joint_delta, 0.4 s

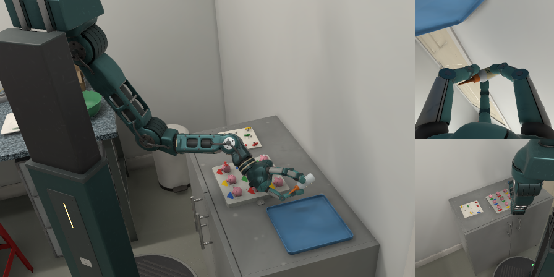R joints 77 21 71 -40 -51 7, 144 -636 138, 5 -100 -6, 58 -2 81, 26, tips 0 -20 152, 18 10 152, -20 11 153. Torso joints 706. Base. Camera -816 -923 943, 72 44 -53, 46 -88 -11

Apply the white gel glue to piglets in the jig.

R545414615258466239485t500503500i498501500m505495498 B500500500
